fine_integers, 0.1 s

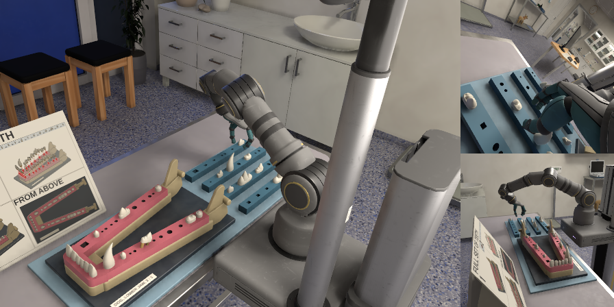R 434 -239 905, 0 -1 -100, -97 -23 0, 30, tips 13 18 105, 20 61 105, 5 60 105. Base. Camera -247 708 1608, 51 -67 -54, -77 -64 7
43402,-23909,90526,24601,-19479,77,3025,1292,1769,10483,1959,6078,10496,534,6030,10497,0,0,0

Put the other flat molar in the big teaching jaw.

41812,-26399,88886,22427,-21940,70,3018,1306,1770,10488,1960,6084,10494,535,6032,10475,-2,1,0
